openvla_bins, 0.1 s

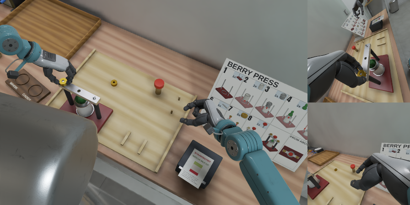R 99 36 843, -74 12 66, 31 -81 50, 15, tips 15 25 125, 15 68 126, 7 44 74. L -313 -75 936, -6 52 85, -98 13 -15, 20, tips 16 -29 124, 21 -65 125, 4 -63 126. Camera 960, 5 -51 -86

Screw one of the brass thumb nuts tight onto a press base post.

128 128 128 128 128 128 41 128 128 128 128 128 128 128 128 128 128 127 128 126 145 157 13 128 128 128 128 128 128 128 128 128
